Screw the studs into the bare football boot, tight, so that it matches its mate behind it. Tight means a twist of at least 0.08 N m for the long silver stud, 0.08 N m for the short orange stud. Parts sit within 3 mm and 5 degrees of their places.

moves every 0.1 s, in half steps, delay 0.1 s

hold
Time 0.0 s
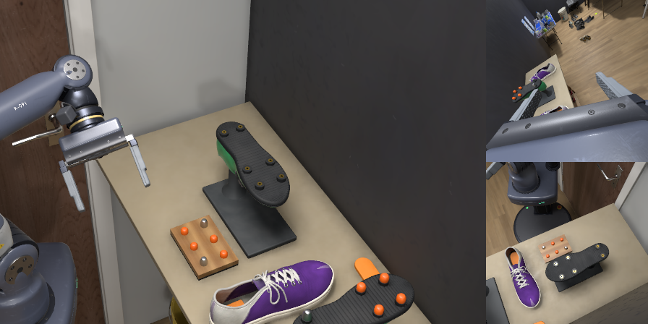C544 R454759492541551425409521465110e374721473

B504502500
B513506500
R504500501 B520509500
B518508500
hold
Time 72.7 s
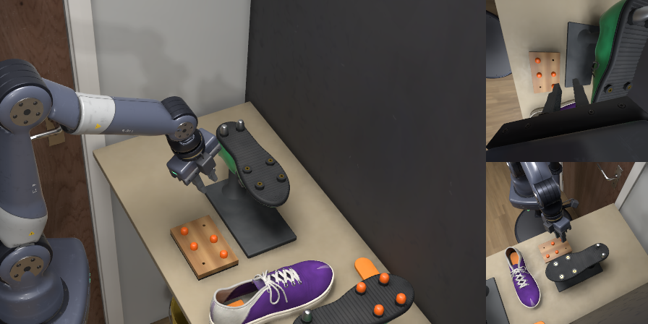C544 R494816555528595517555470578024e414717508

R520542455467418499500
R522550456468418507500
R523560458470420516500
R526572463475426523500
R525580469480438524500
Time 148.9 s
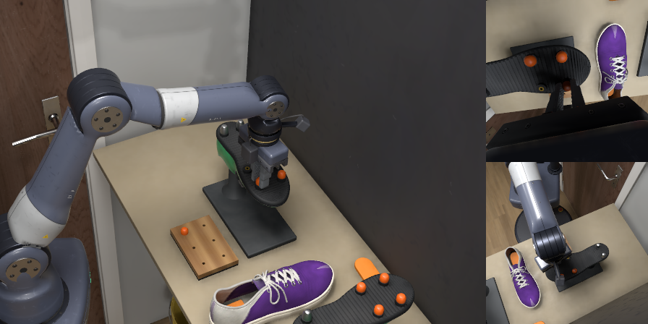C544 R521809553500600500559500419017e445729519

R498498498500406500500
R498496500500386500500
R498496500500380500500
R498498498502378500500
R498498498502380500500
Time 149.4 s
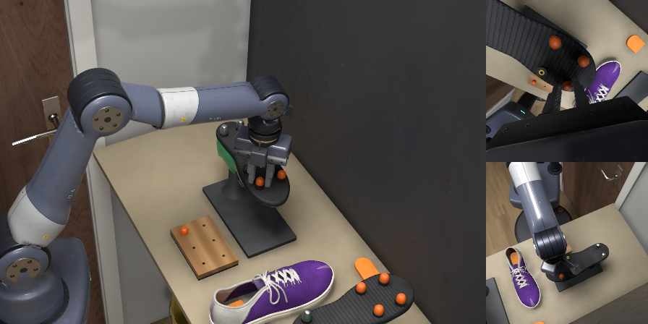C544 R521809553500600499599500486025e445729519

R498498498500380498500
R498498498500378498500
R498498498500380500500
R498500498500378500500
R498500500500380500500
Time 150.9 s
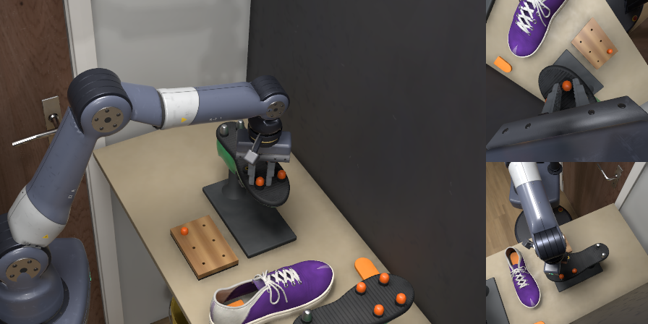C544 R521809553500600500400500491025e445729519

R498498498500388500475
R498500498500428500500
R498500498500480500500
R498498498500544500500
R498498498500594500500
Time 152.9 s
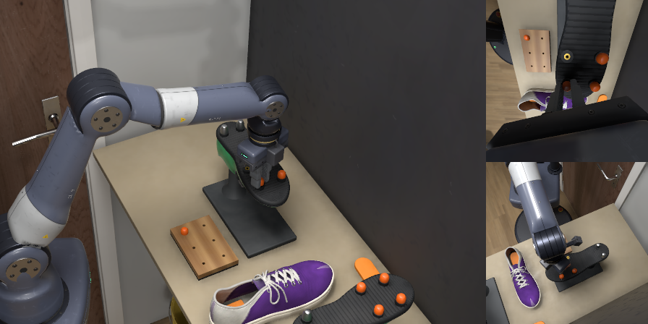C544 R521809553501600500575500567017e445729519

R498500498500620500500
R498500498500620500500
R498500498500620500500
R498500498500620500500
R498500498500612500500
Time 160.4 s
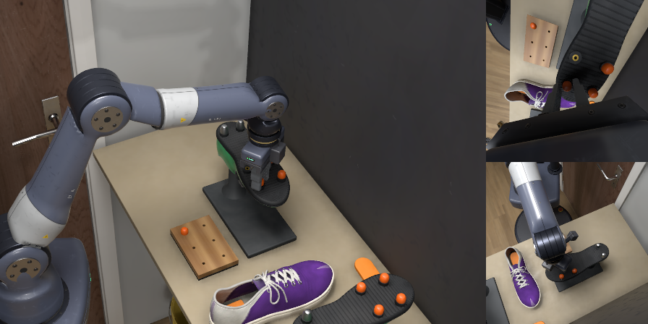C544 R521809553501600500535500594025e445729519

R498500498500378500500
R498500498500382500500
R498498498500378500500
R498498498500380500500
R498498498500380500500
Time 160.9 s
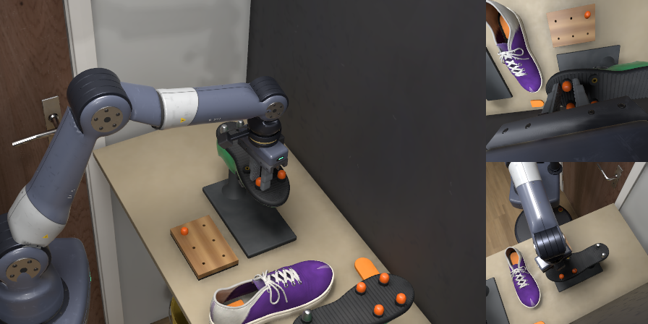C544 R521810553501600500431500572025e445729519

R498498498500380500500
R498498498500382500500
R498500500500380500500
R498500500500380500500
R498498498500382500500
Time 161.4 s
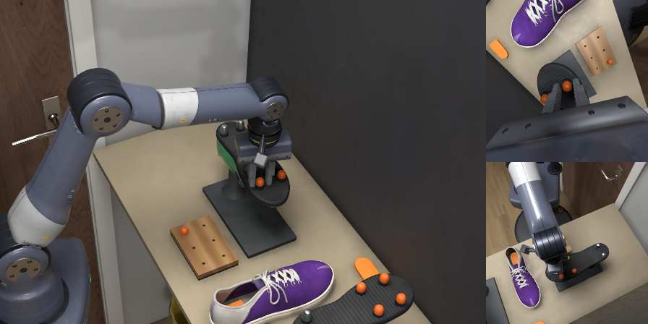C544 R521810553500600500405500468025e445729519

R498498498500378500500
R498498498500386500475
R498498498500430500500
R498498498500482500500
R498500498500544498500
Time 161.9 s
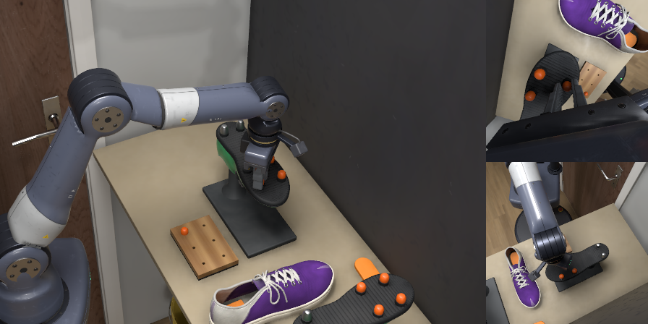C544 R521809553500600500472500404017e445729519

R498500498500594498500
R498500498500618500500
R498500498500620500500
R498500498500620500500
R498500500502620500500
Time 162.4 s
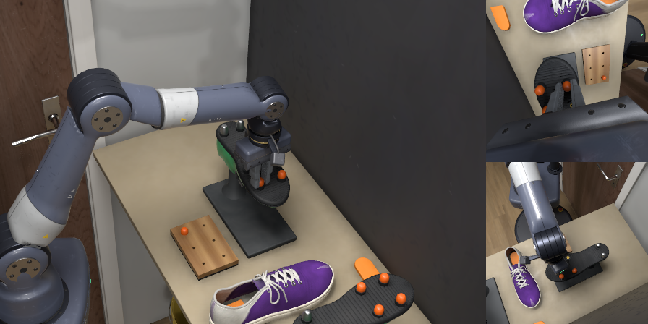C544 R521809553501600500412500452016e445729519

R498500498500620500500
R498500498500620500500
R498500498500620500500
R498500498500618500500
R498500498500620500500
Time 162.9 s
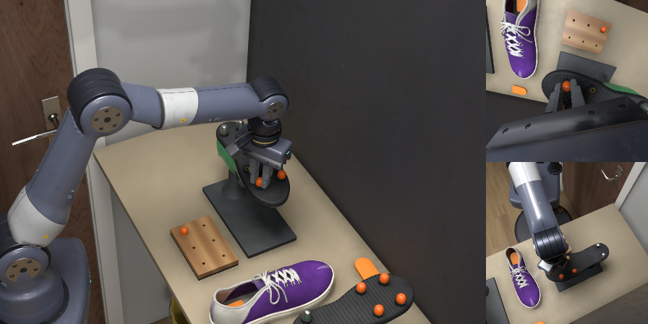C544 R521810553500600500418500558016e445729519

R498500498500620500500
R498500498500620500500
R498500498500620500500
R498500498500622500500
R498500498500622500500
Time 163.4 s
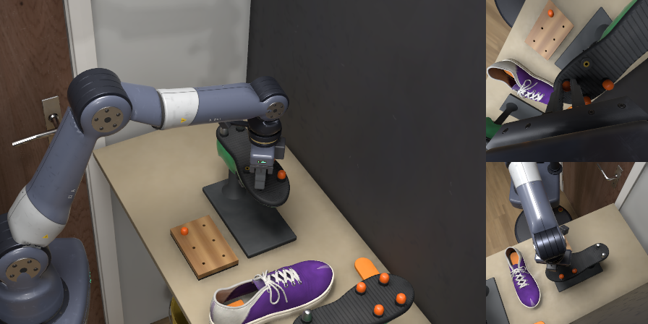C544 R521810553500600500516500599016e445729519

R498500498500620500500
R498500498500618500500
R498500498500620500500
R498500498500622500500
R498500498500620500500
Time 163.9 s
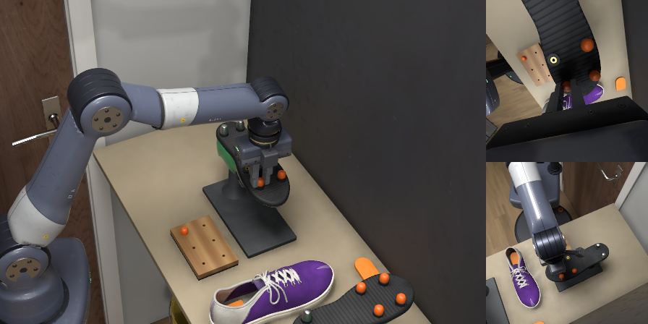C544 R521810553500600500596500527016e445729519

R498500498500620500500
R498500498500622500500
R498500498500610500500
R498500498500570500500
R498500498500526500500
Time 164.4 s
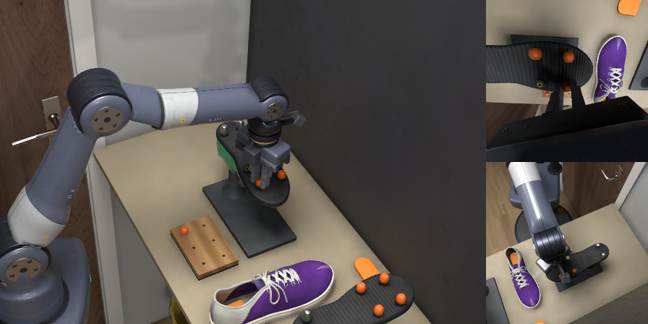C544 R521810553501600500568500427016e445729519

hold
hold
R498500498500500500510
R498500498500494500509
R498498498500452500500
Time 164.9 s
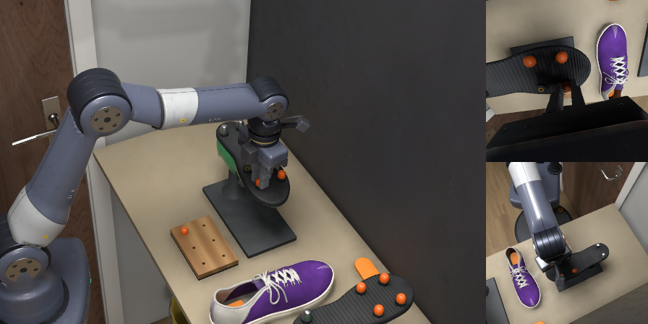C544 R521810553501600500559500419019e445729519

R498496498500406500500
R498498498500384500500
R498498500500382500500
R498498500500380500500
R498498498500380500500
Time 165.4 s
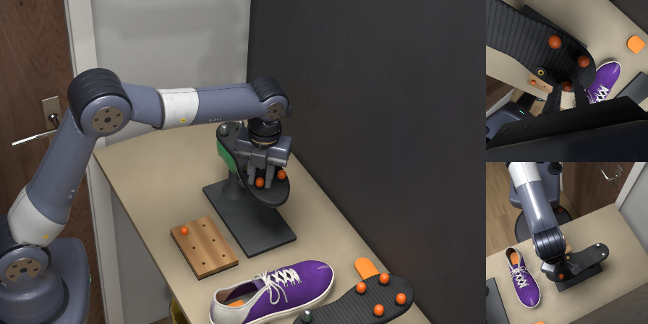C544 R521810553500600500599500487025e445729519

R498500498500382500500
R498498498500380500500
R498498498500382500500
R498498498500378500500
R498500498500378500500
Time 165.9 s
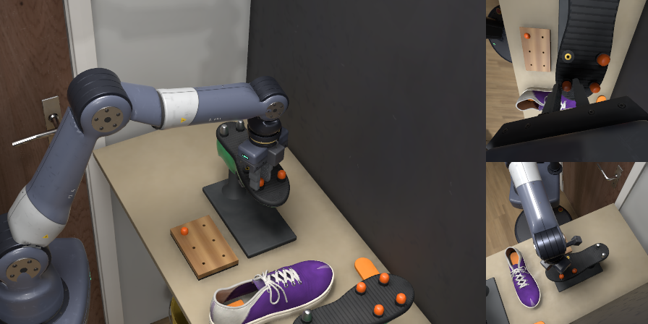C544 R521810553501600500556500583025e445729519

R498498498500380500500
R498498500500380500500
R498498500500380500500
R498498498500380500500
R498498498500378500500
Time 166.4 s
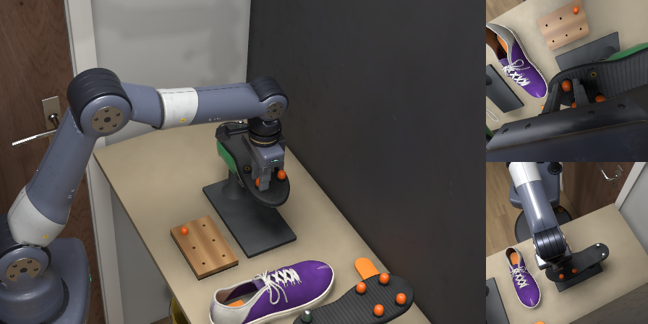C544 R521810553501600500449500586025e445729519

R498498498500382500500
R498500498500380500500
R498500498500380500500
R498498498500380500500
R498498498500380500500
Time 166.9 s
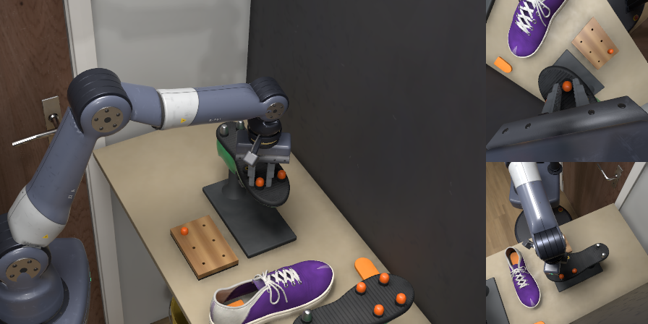C544 R521810553500600500400500491025e445729519

R498498498500380500500
R498498500500380500500
R498498500500388500475
R498500498500428500500
R498500498500480500500
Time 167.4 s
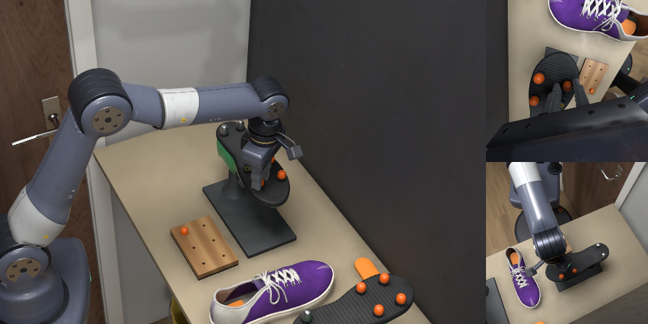C544 R521810553500600500463500407023e445729519

R498500498500544498500
R498500498500594498500
R498500498500616500500
R498500498502622500500
R498500498500620500500
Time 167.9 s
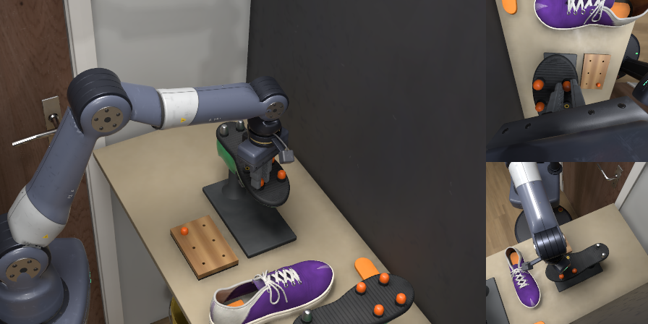C544 R521810553500600500426500433017e445729519

R498500498500622500500
R498498500500620500500
R498498500500620500500
R498498498500622500500
R498498498500622500500
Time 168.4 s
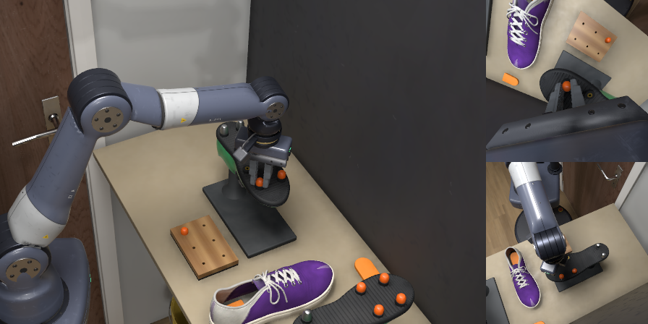C544 R521810553500600500407500538017e445729519

R498498498500618500500
R498498498500622500500
R498498498500622500500
R498498498500620500500
R498498498500622500500
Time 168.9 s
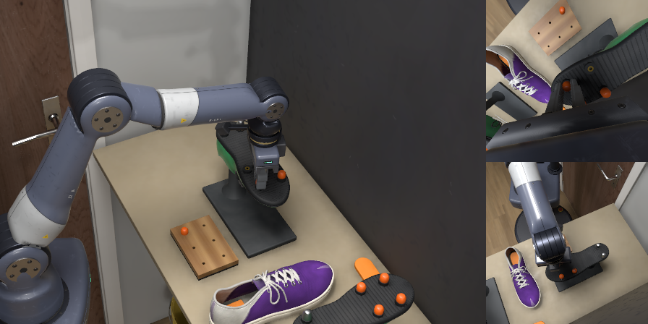C544 R521810553500600500494500600017e445729519

R498498498500620500500
R498498498500618500500
R498498498500620500500
R498498498500620500500
R498498498500622502500
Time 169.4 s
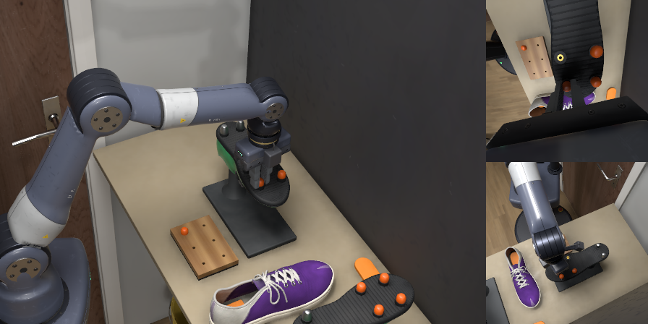C544 R521810553501600500587499549017e445729519

R498498498500622502500
R498498498500622500500
R498498498500624500500
R498498498500614500500
R498498498500572500500
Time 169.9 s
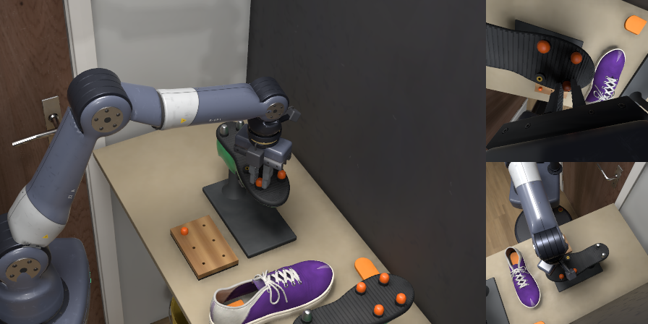C544 R521810553500600500582500443017e445729519

R498498498500528500500
hold
hold
R498498498500500500510
R498498498498500498508
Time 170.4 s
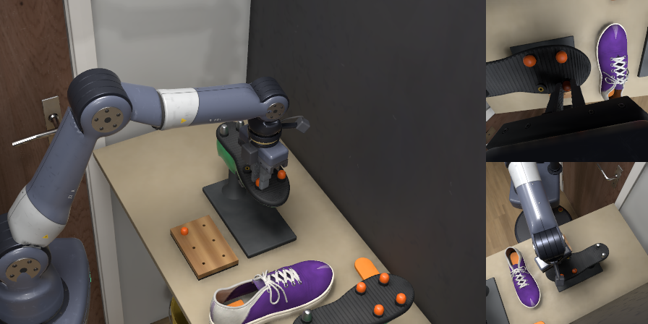C544 R521810553500600500560500420017e445729519

hold
R498500500500500500500
R498498500500498500500
R498492498500488500500
R497480497500472500500
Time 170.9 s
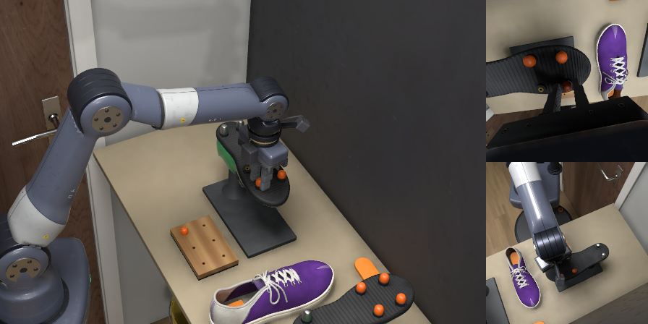C544 R521810553501600500560499420025e445729519

R486462499501444496500
R471450500502418490500
R443468500505400478500
R418502501505394466500
R408528501503392460500
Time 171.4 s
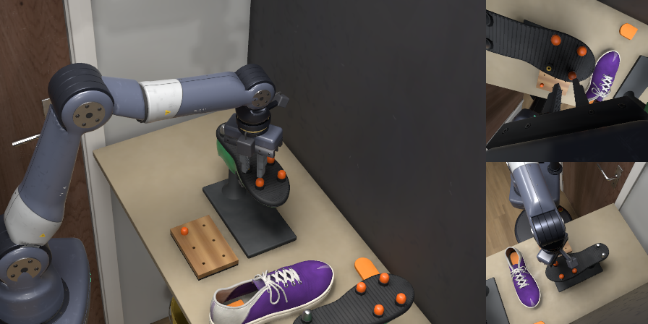C544 R515802553508600503594493466025e435723516

R414544500496394462500
R424556500486398472500
R430564501479398481500
R438572503473398490500
R445576500470398498500
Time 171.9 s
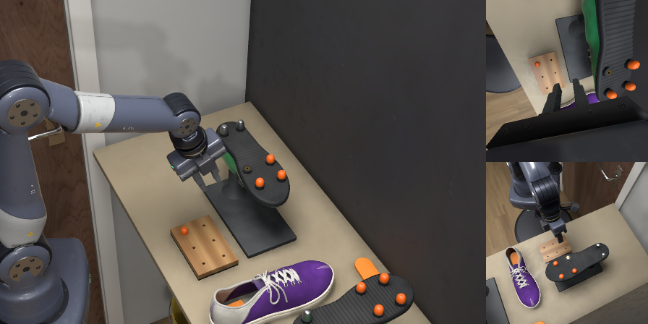C544 R493814554527595516574469560025e413717507

R455582500467396509500
R463584500468398518500
R473582500471398520500
R484572501478404518500
R490558498485416511500
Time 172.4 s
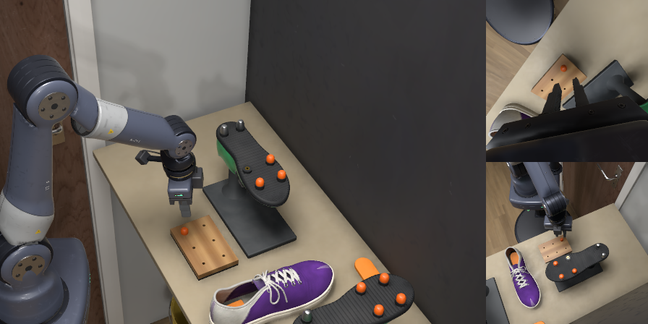C544 R481836555508600506492495600025e425720516

R495540497492434507500
R498522498500460502500
R500510500500480500500
R498502498500492500500
hold
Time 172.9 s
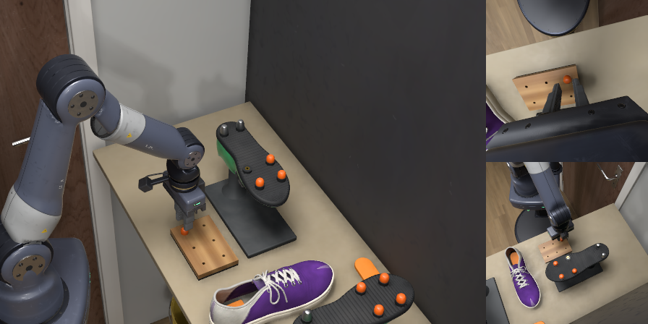C544 R480846555500600500444500583025e433724522

hold
hold
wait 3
R500510500
R500522500
R500530500
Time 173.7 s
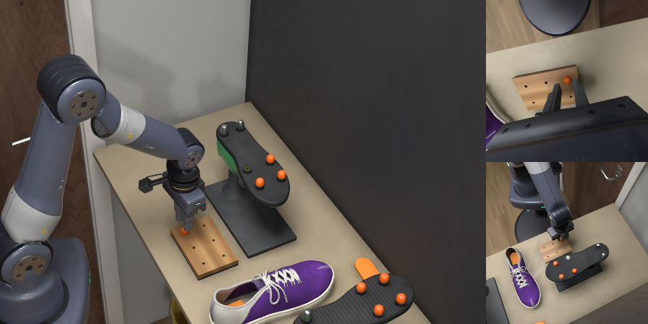C544 R480848555500600500443500582025e435725523

R500530498
R498522498
R498510498500500500475
hold
hold
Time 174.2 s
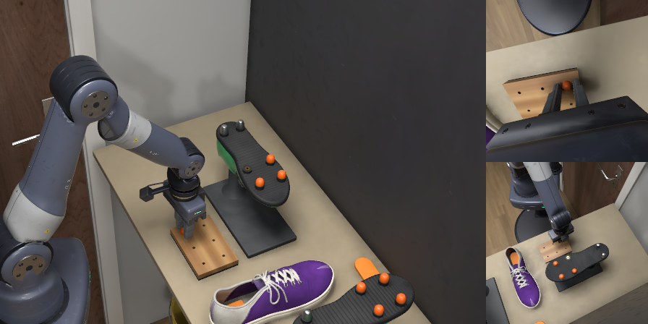C544 R480854555500600500443500582020e438727525

hold
hold
hold
R498492498500488500500
R498482498500472498500
R500456498503446495500
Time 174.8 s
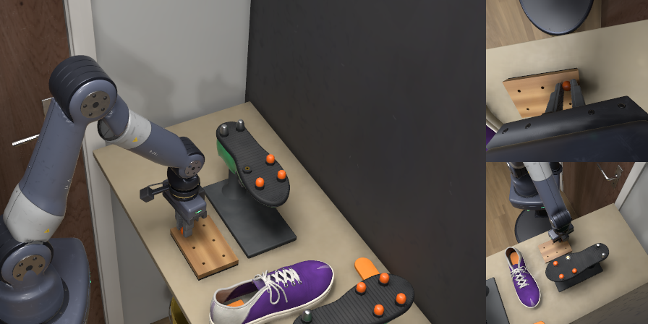C544 R480853555500600500438500578017e437727525

R502432498504420489500
R504416499507408475500
R508410502510406463500
R514408503504406462500
R522406505495406464500
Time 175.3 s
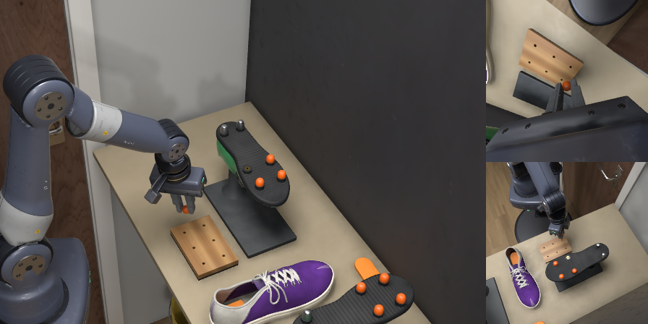C544 R482832555518598512402517514017e421719514

R531410507487408473500
R539412508479408481500
R548418513474410488500
R556424516470410496500
R568436519468408507500
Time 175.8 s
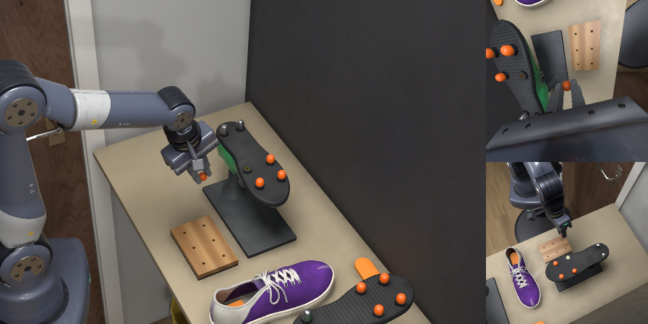C544 R492809558524596516431528433017e412716507

R573450520468410518500
R575468520471408520500
R572484518480410518500
R555502512487422512500
R533514507495438505500
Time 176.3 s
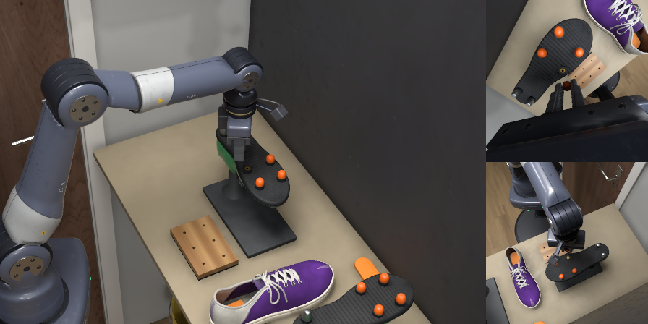C544 R512800564501600501510500401017e438726521

R514514503500462502500
R504508501500482500500
R500502500500492498500
hold
hold
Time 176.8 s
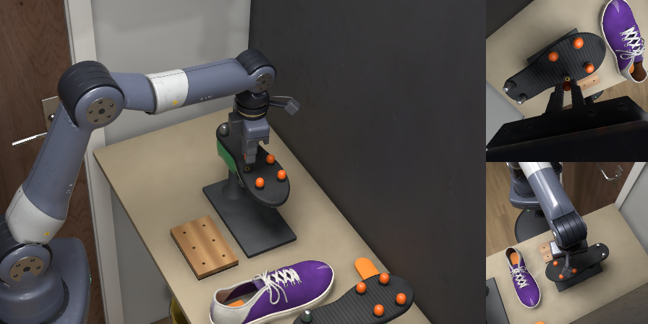C544 R514802564501600500529500404017e441728523

hold
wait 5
R497506497
R497514497
R498520498
R498522498
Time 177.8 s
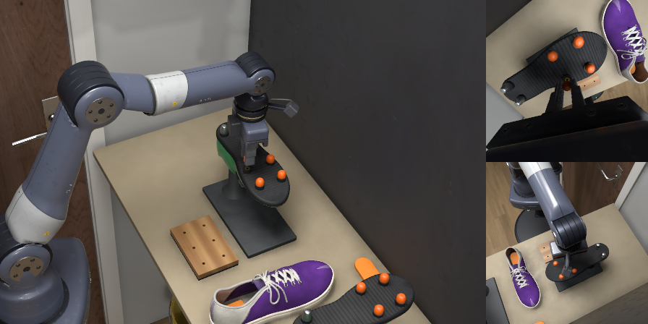C544 R514804564501600500529500404017e441728523

R499520496
R498516498
R498510498
R498504498500508500500
R498500498500546500500
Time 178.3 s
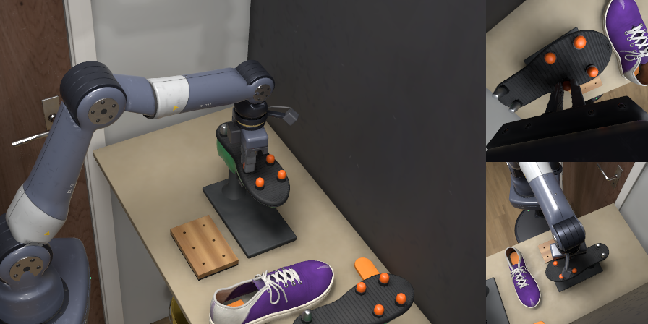C544 R514809564501600500528500404017e442728523

R498500498500588500500
R498500498500608500500
R498500498500610500500
R498500498500610500500
R498500498500612500500
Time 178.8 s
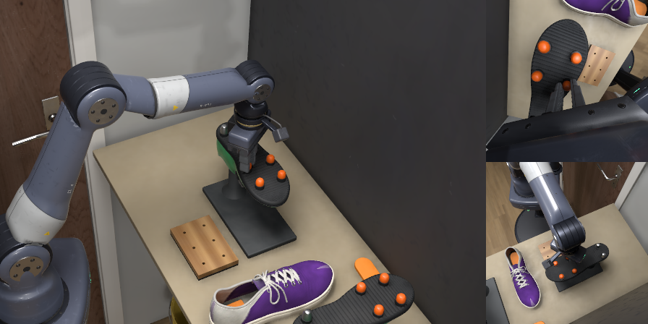C544 R514809564501600500447500415017e442728523

R498500498500612500500
R498500498500612500500
R498500498500612500500
R498500498500612500500
R498500498500612500500
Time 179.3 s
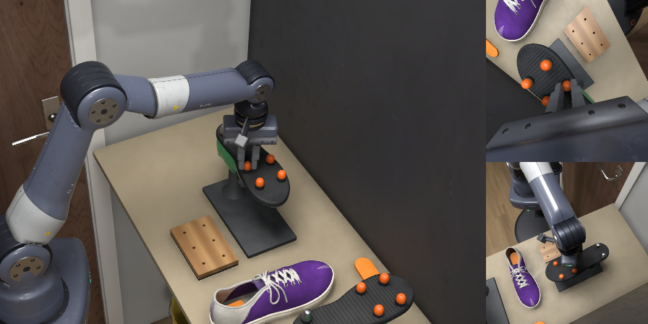C544 R514809564500600500400500502017e442728523

R498500498500614500500
R498500498500612500500
R498500498500610500500
R498500498500612500500
R498500498500612500500
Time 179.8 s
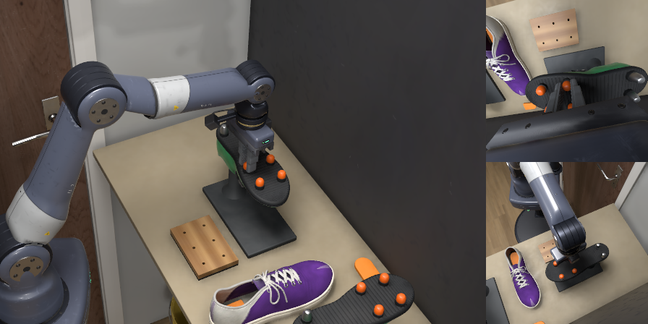C544 R514809564500600500462500592017e442728523

R498500498500612500500
R498500498500612500500
R498500498500612500500
R498500498500612500500
R498500498500612500500
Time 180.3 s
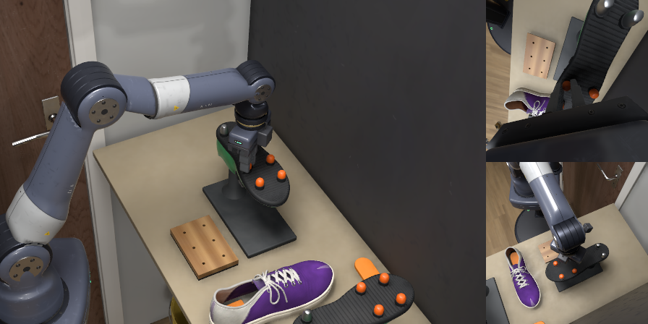C544 R514809564500600500552500586017e442728523

R498500498500612500500
R498500498500612500500
R498500498500612500500
R498500498500612500500
R498498498500612500500
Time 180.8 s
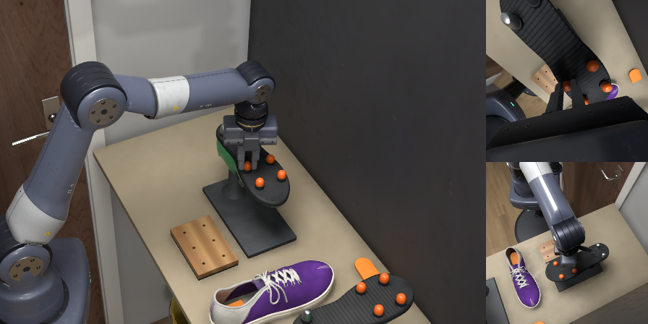C544 R514809564500600500599500488017e442728523

R498498498500612500500
R498498498500604500500
R498498498500564500500
R498498498500524500500
hold
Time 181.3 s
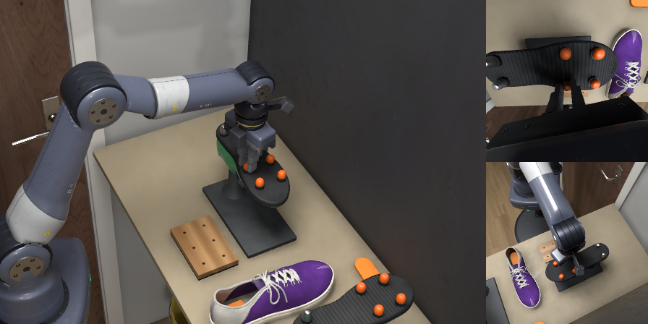C544 R514809564500600500568500427017e442728523

hold
R498498498500500500510
R498498498500494500508
R498498498500452500500
R498500498500406500500
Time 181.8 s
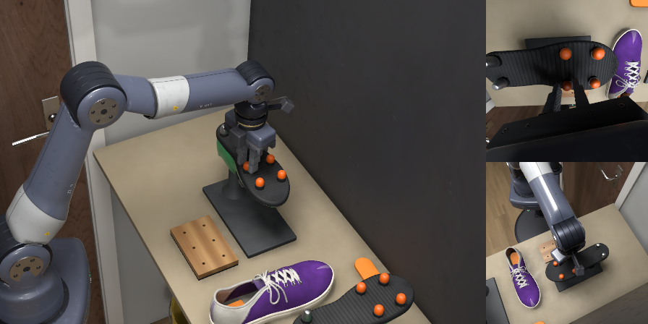C544 R514809564500600500572500430025e442728523

R498500498500384500500
R498498498500382500500
R498498498500378500500
R498498498500380500500
R498498498500382500500
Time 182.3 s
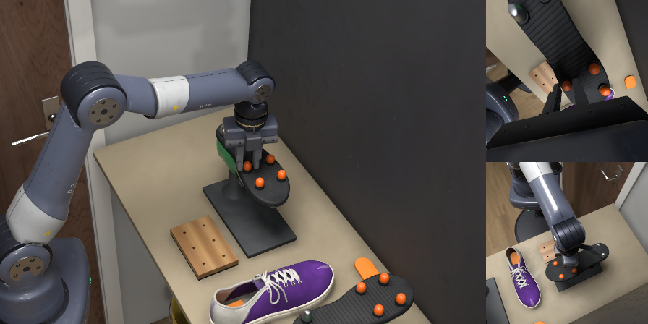C544 R514809564500600500595500530025e442728523

R498498500500380500500
R498498500500378500500
R498500498500380500500
R499500496500380500500
R498498498500382500500
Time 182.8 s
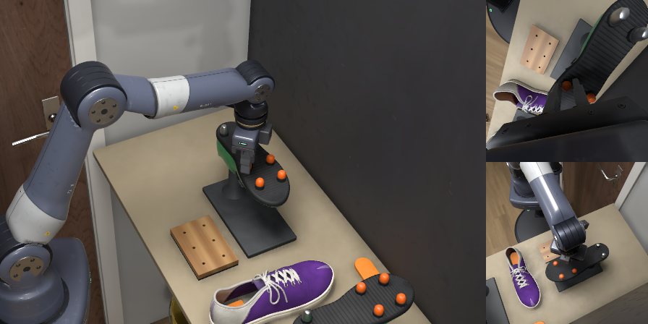C544 R514809564501600500514500599025e442728523

R498498498500382500500
R498498498500378500500
R498498498500380500500
R498498498500380500500
R498498498500380500500
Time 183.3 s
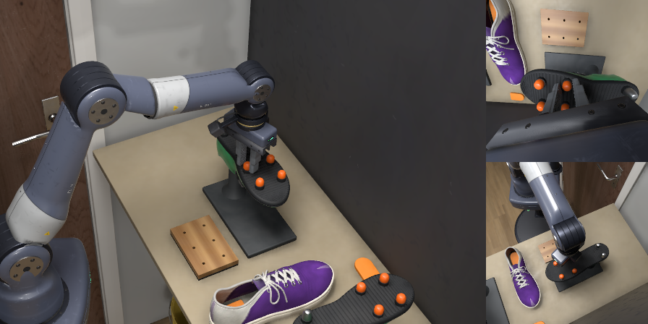C544 R514809564501600500411501547025e442728523

R498498498500380500500
R498498498500382500500
R498500498500378500500
R498500498500378500500
R498498498500388500475
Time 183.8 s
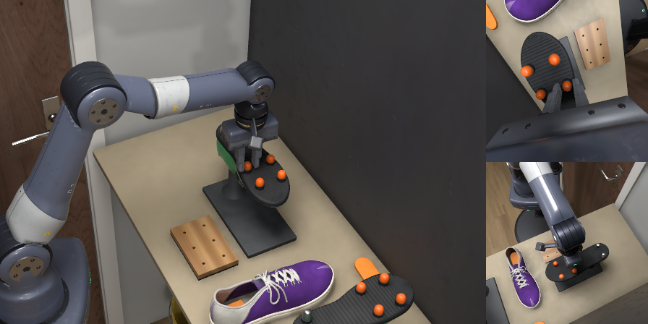C544 R514809564500600500414500449025e442728523

R498498500500430500500
R498498500500480500500
R498500498500544500500
R498500498500594500500
R498500498500616500500
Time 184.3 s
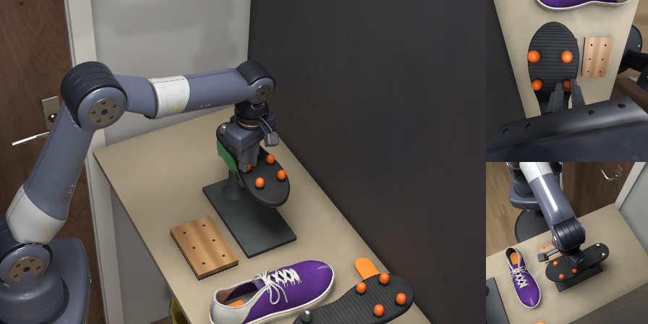C544 R514809564500600500425500434016e442728523

R498500500500622500500
R498500500500620500500
R498500500500622500500
R498500498500620500500
R498500498500622500500
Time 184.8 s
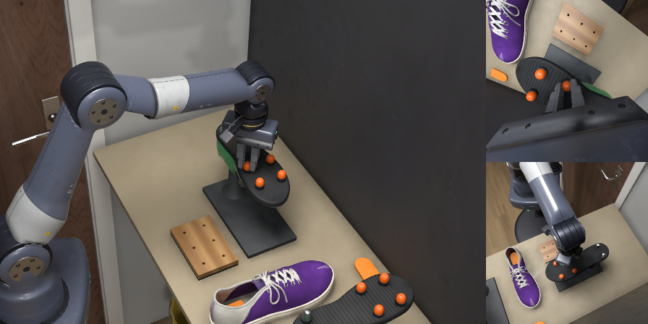C544 R514809564500600500408500539016e442728523

R498500498500620500500
R498500498500622500500
R498500498500618500500
R498500498500620500500
R498500498500622500500
